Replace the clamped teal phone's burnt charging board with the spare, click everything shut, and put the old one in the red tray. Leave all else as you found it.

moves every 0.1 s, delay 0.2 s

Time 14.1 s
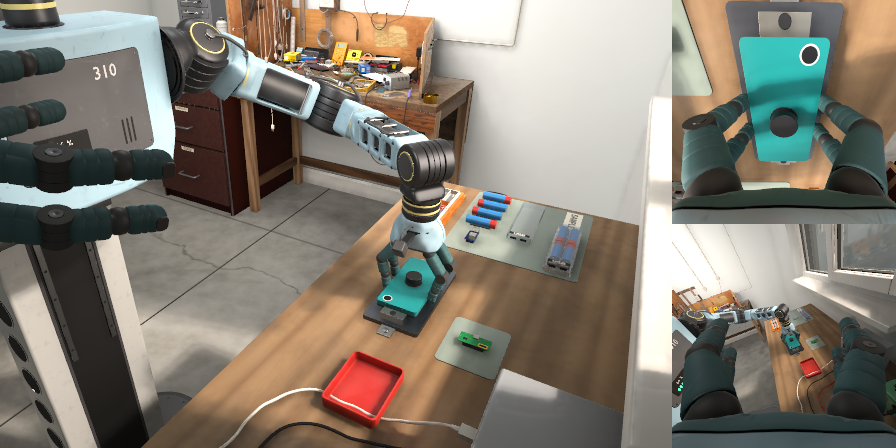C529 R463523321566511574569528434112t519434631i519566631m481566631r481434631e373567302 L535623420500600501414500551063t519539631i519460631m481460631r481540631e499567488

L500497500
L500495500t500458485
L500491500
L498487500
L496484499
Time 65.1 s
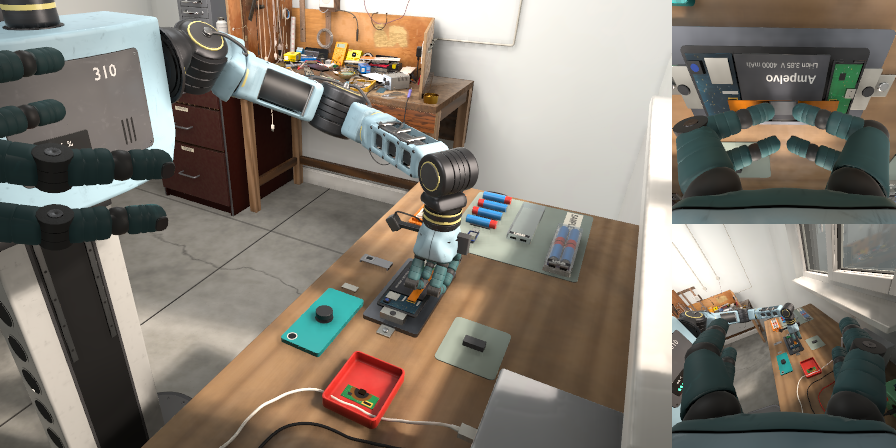C529 R463523321566511574569528433112t519434631i519566631m481566631r481434631e373567302 L543626418500600500550500586015t519515609i519484609m481489607r481511607e502566482

L499509501
L500509501t500497499
hold
L500507501
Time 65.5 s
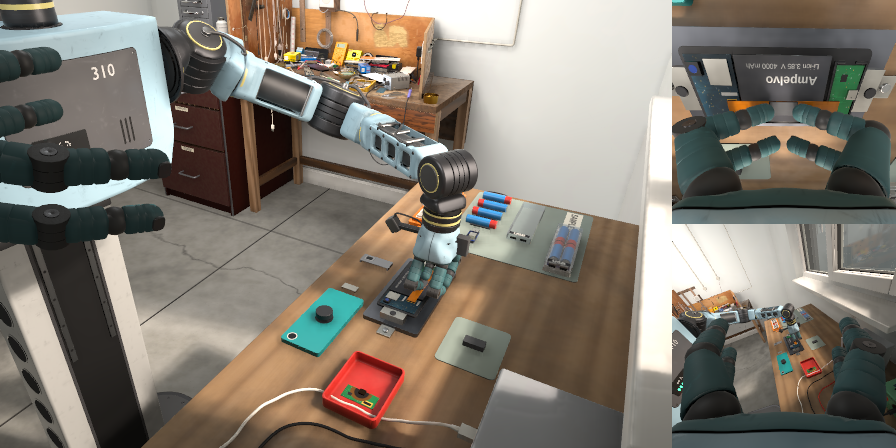C529 R463523321566511574569528434112t519434631i519566631m481566631r481434631e373567302 L543626418500600500550500586015t519515608i519484608m481489607r481511607e502567482

L500505501
L500502501
L500499501
L500497501
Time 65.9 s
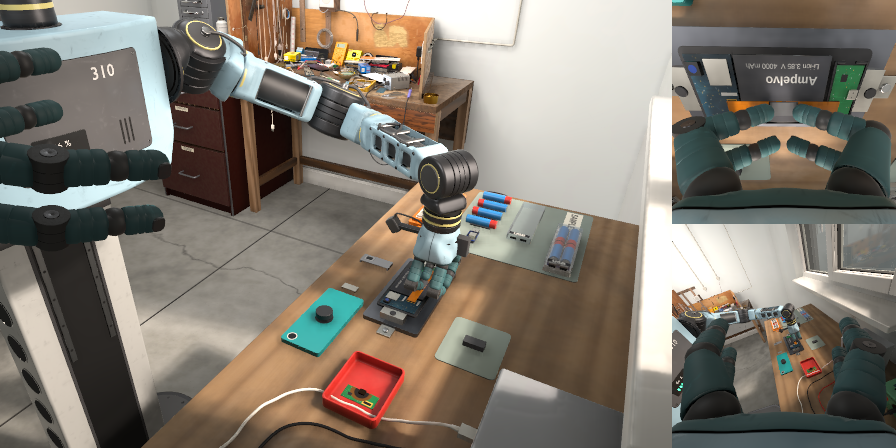C529 R463523321566511574569528434112t519434631i519566631m481566631r481434631e374567302 L543626418499600501550500586015t519515608i519484608m481489607r481511607e502567482

L499496501
hold
hold
hold
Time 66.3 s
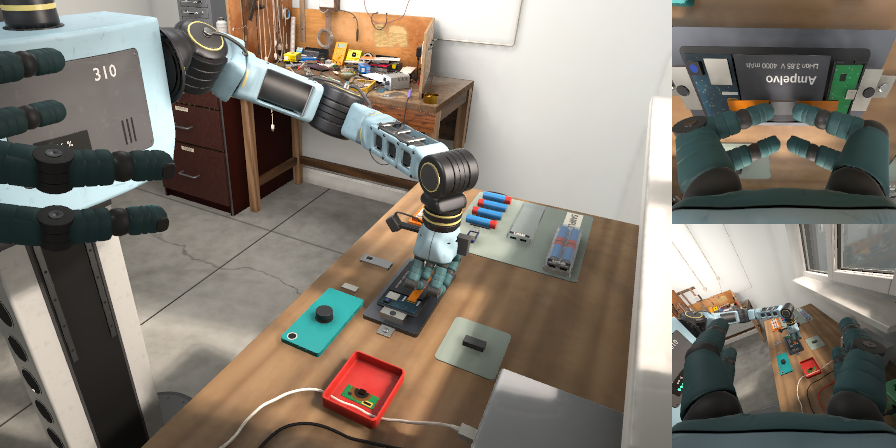C529 R463523321566511574569528433112t519434631i519566631m481566631r481434631e374567302 L543626418500600500550500586015t519515609i519484609m481489607r481511607e502566482

Lt500498499i500503498
Lt500501500i500500499
Lt500502500i500498500m500498500r500502500
Lt500505500i500495500m500495500r500505500
Lt500504500i500497500m500494501r500507501
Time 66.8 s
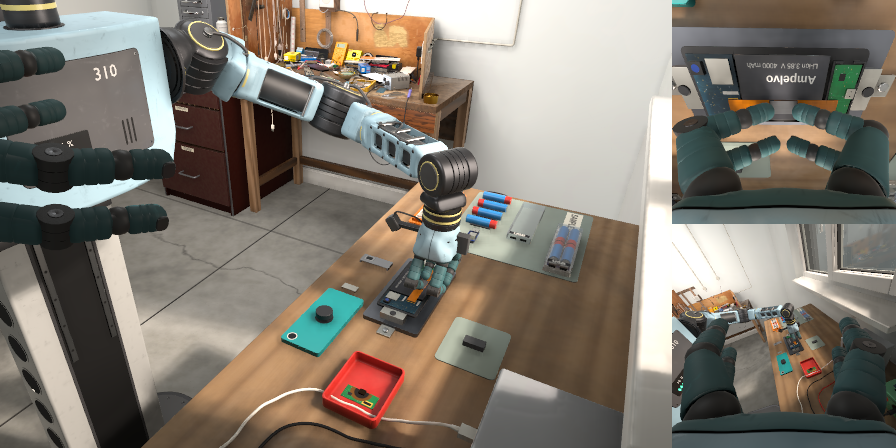C529 R463523321566511574569528433112t519434631i519566631m481566631r481434631e373567302 L543625418500600500550500586016t519515609i519484609m481489607r481511607e502566483

L500500500m500494502r500506502
Lr500504502
hold
L498497501r500502501
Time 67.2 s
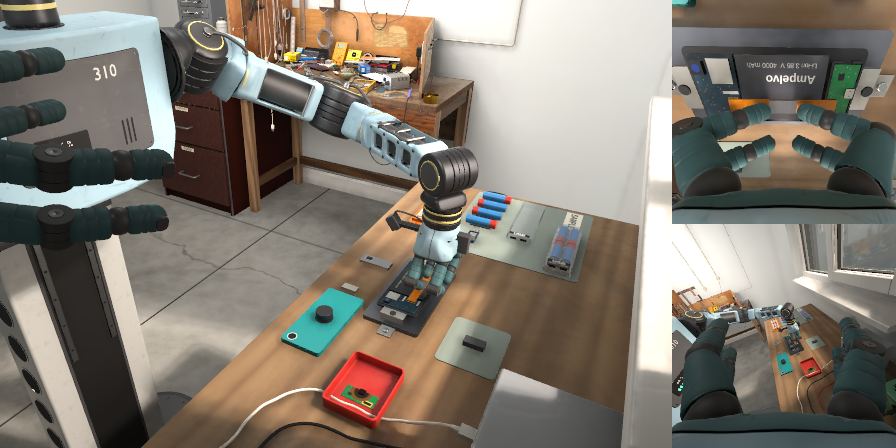C529 R463523321566511574569528434112t519434631i519566631m481566631r481434631e373567302 L543625418500600500550500586022t519519609i519481609m481483608r481517608e502566482

L496493503499501499500
L491489510499500498500
L484487520498500496500
L474488533498500495500e487480544
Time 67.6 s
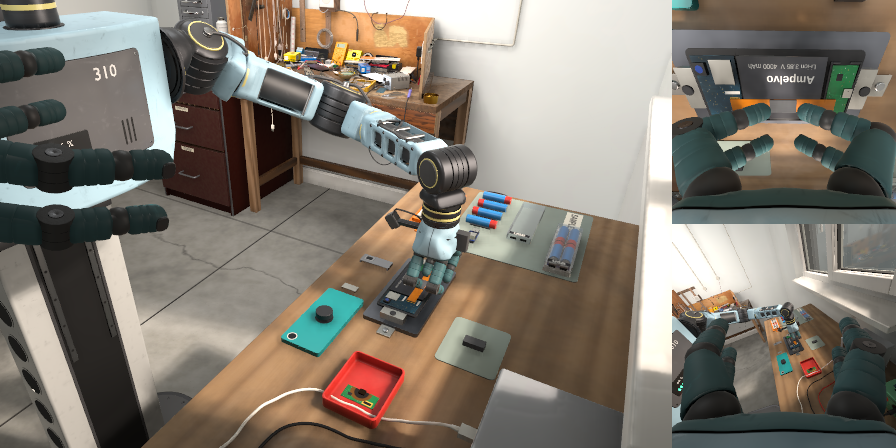C529 R463523321566511574569528434112t519434631i519566631m481566631r481434631e373567302 L542624419501600500551500586022t519519609i519481609m481482609r481519609e502565485

L464493545499500496500
L459497550
L458500550501500503500
L464505543501500506500
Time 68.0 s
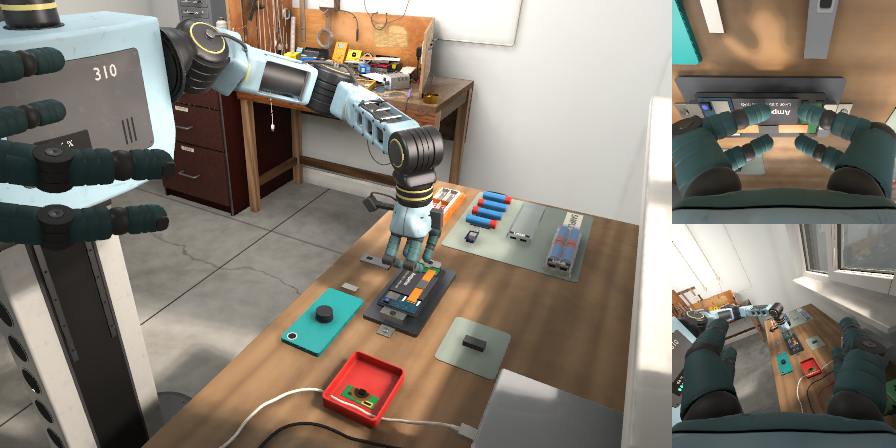C529 R463523322566511574569528434112t519434631i519566631m481566631r481434631e373567302 L532621432507600498550498586022t519519609i519481609m481482609r481519609e495557502

L473511532502500507500
L483515521
L492515511501500503500
L496512505
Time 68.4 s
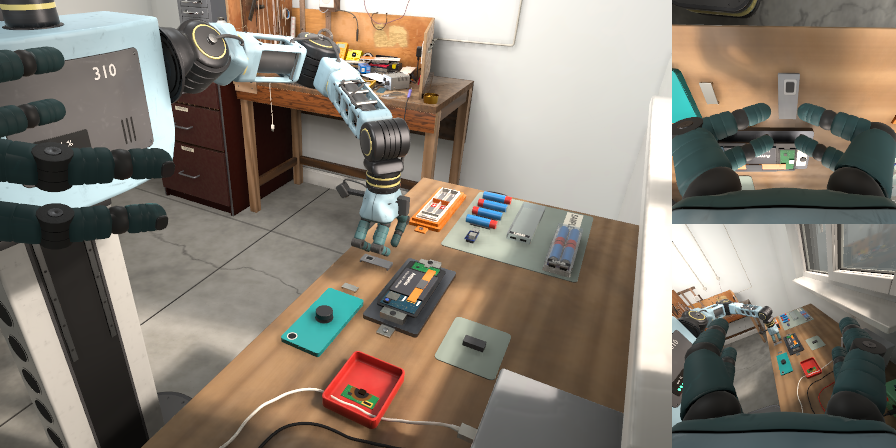C529 R463523322566511574569528434112t519434631i519566631m481566631r481434631e374567302 L523623444502600499551500586022t519519609i519481609m481482609r481519609e490549511

L499507501
L499503500
hold
hold
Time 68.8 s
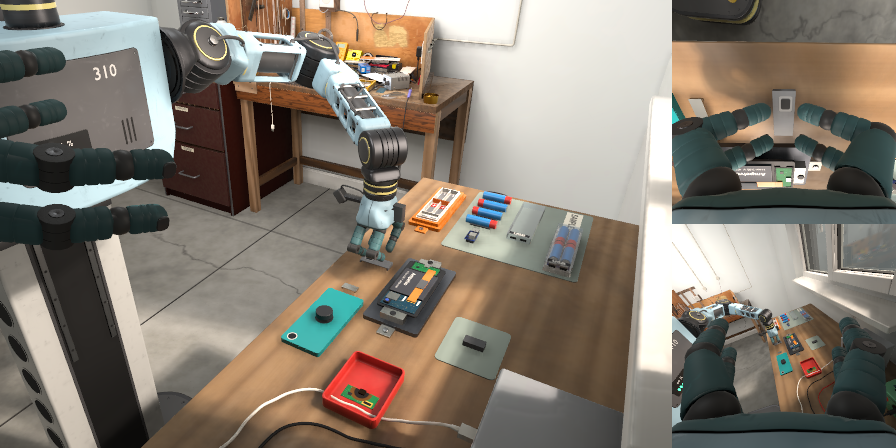C529 R463523322566511574569528433112t519434631i519566631m481566631r481434631e373567302 L521627445500600500551500586022t519519609i519481609m481482609r481519609e489549511

hold
L499502500
L499504500500501500500
L499507500
L499509500
L499509500
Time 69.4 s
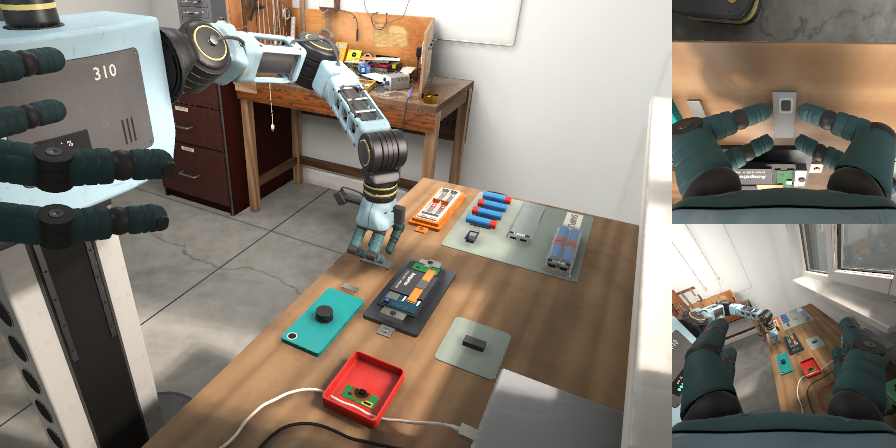C529 R463523322566511574569528433112t519434631i519566631m481566631r481434631e373567302 L521628445500600500551500586022t519519609i519481609m481482609r481519609e490550511

L500507501
L500504501
hold
hold
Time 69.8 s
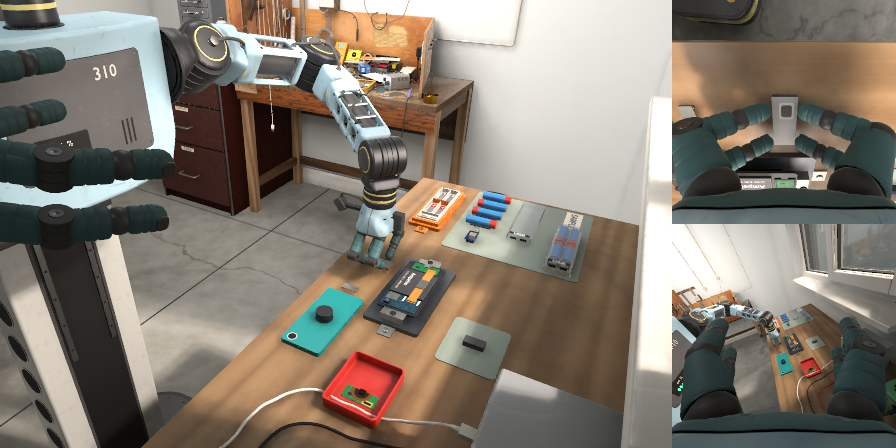C529 R463523322566511574569528433112t519434631i519566631m481566631r481434631e373567302 L522631445499600500551500586022t519519609i519481609m481482609r481519609e490551511

hold
Lt500495500i500505500m500505501r500495500
hold
Lt500495500i500505500m500505500r500495500
Lt500499500i500501500m500501500r500499500
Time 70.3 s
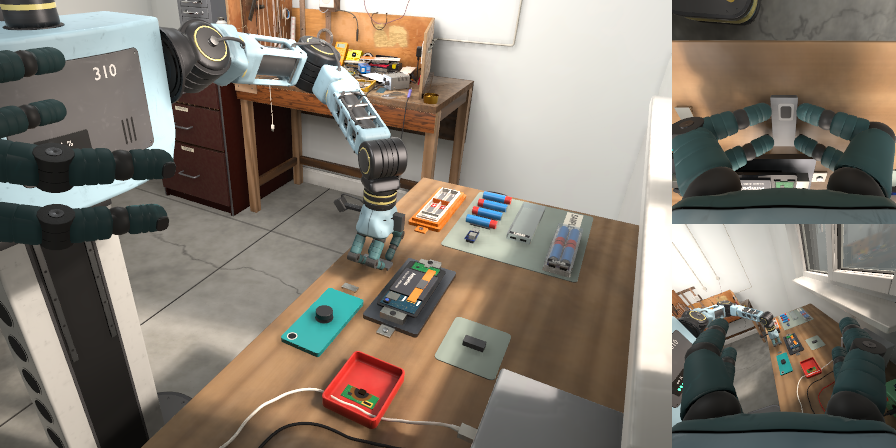C529 R463523322566511574569528433112t519434631i519566631m481566631r481434631e373567302 L522631445500600500551500586019t519517609i519483609m481483609r481517609e490551511

Lt500498498i500503498m500503498r500497498
Lt500497498i500504497m500504497r500496497
hold
Lr500496498
L499499500
L499498500
L499495500
L499490501
L500485500
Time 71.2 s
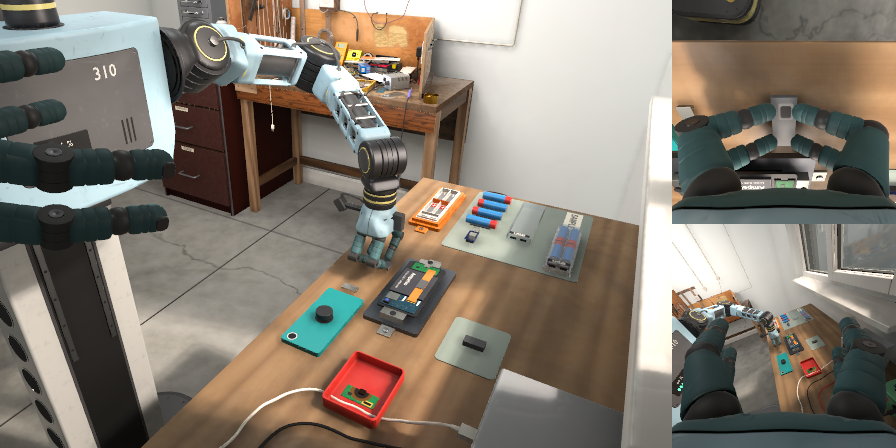C529 R463523322566511574569528433112t519434631i519566631m481566631r481434631e373567302 L521631445500600500551500586013t519514609i519485609m481486609r481515609e490551511

L506480497
L513478492
L525483486
L536490480
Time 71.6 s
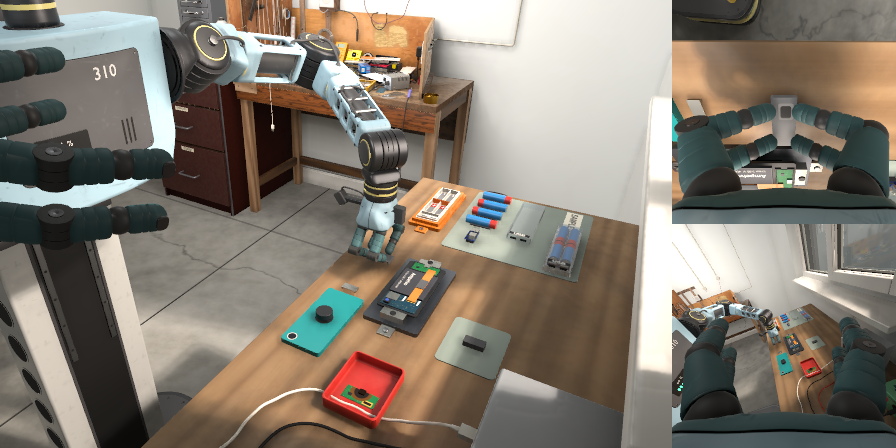C529 R463523322566511574569528433112t519434631i519566631m481566631r481434631e373567302 L522627445500600500551500586013t519514609i519485609m481486609r481515609e490549511

L542498476
L541503476
L532504481
L522503487
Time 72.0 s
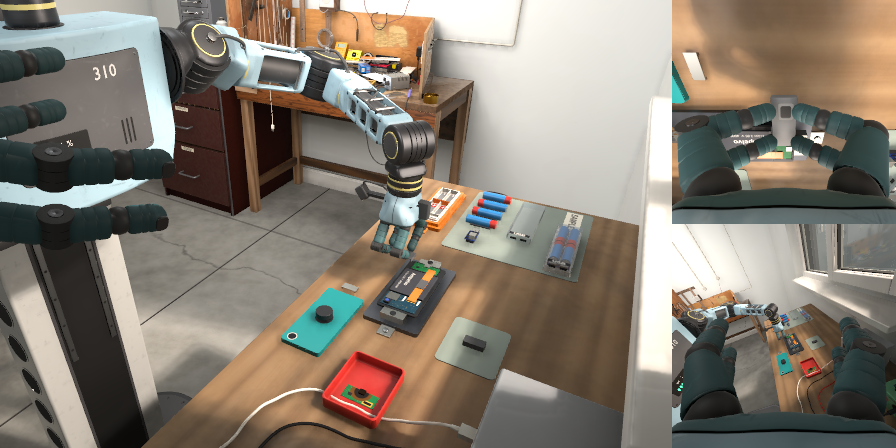C529 R463523322566511574569528433112t519434631i519566631m481566631r481434631e373567302 L533622439499600500551501586013t519514609i519485609m481486609r481515609e494556504

L511502493
L505502498
hold
hold
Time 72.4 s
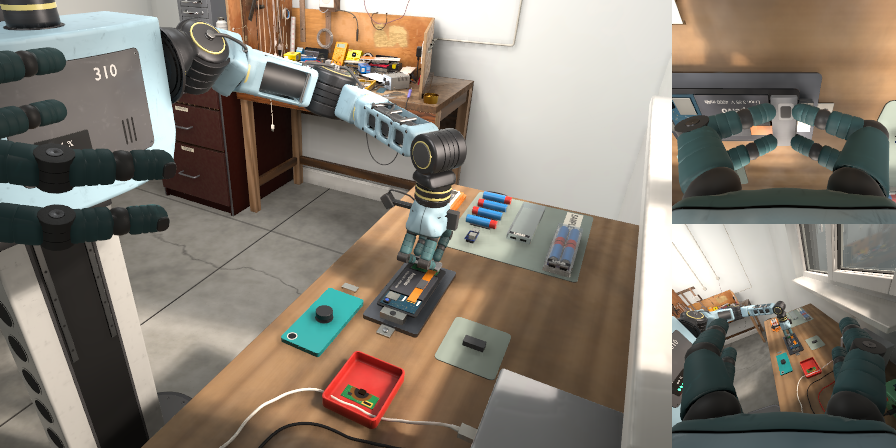C529 R463523322566511574569528433112t519434631i519566631m481566631r481434631e373567302 L542623433499600500551501586013t519514609i519485609m481486609r481515609e498561496

L499500500
hold
hold
L499500500
L499501501
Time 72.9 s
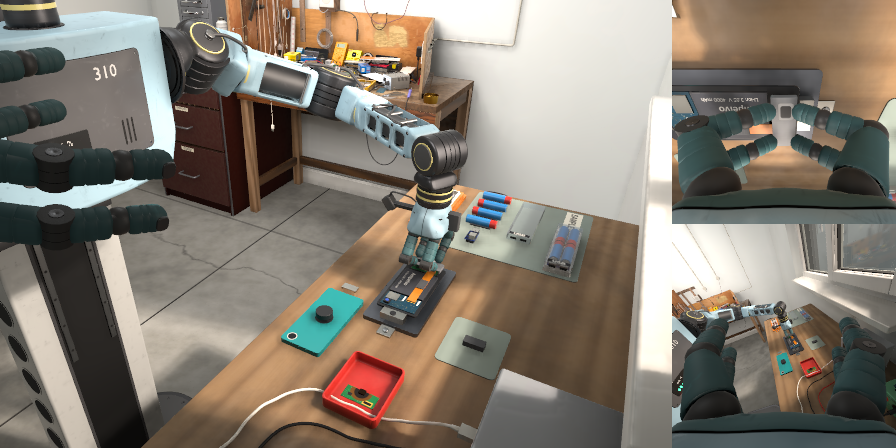C529 R463523322566511574569528433112t519434631i519566631m481566631r481434631e373567302 L543624433500600500551500586013t519514609i519485609m481486609r481515609e498561495

L499503501500501500500
L499504501
L499505500
L499505500
L499506500
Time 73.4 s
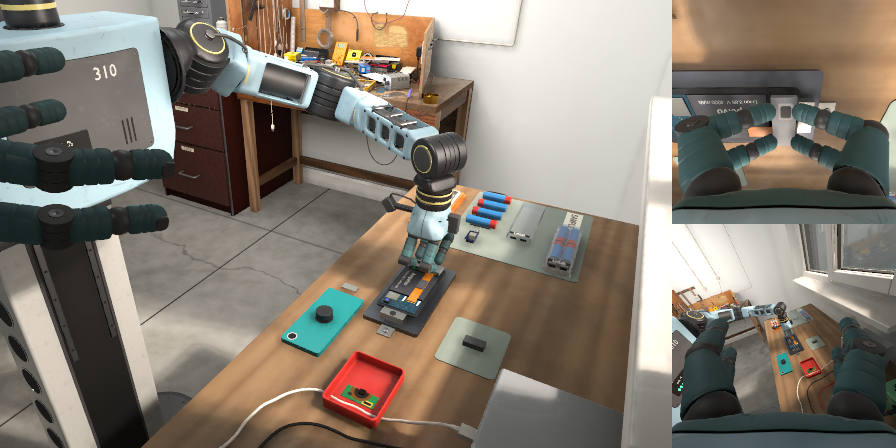C529 R463523322566511574569528433112t519434631i519566631m481566631r481434631e373567302 L543625433499600500552500585013t519514609i519485609m481486609r481515609e498562495

L499508501
L499512501
L499514501
L499515501
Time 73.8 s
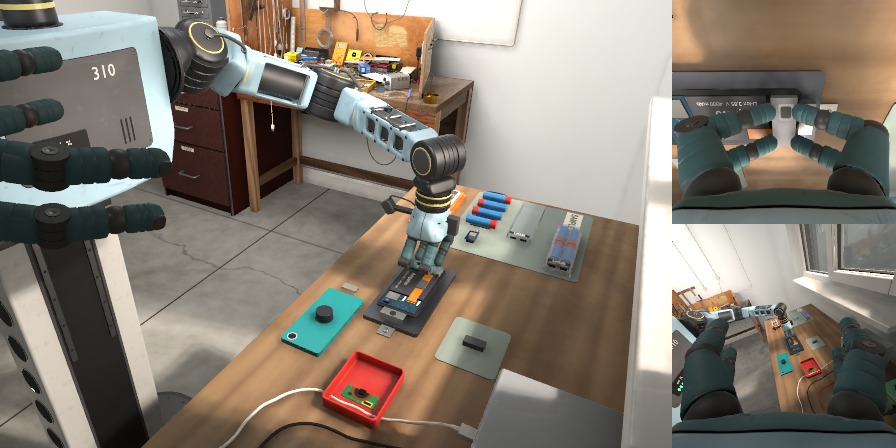C529 R463523322566511574569528434112t519434631i519566631m481566631r481434631e373567302 L543626433500600500552500585013t519514608i519485608m481486608r481515608e498562495

hold
L499512500
L499510500
L499505500
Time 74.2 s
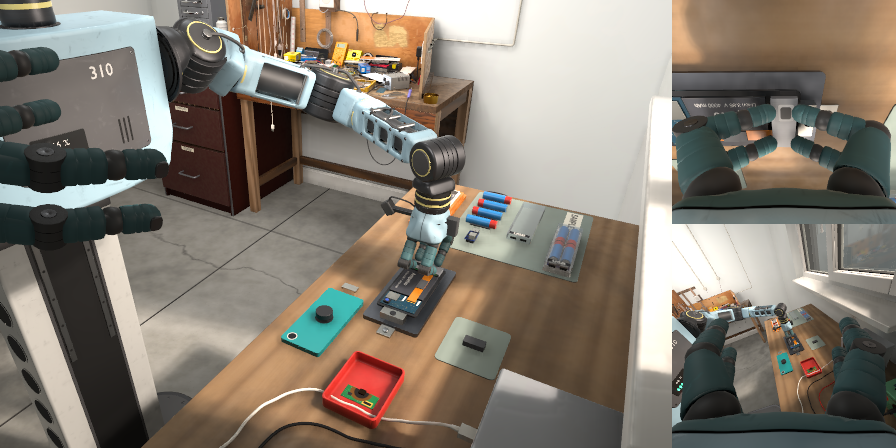C529 R462523321566511574569528434112t519434631i519566631m481566631r481434631e374567302 L543626433500600500552500585013t519514607i519485607m481486607r481515607e498562495

L499500501
L499498500
L499496500
hold
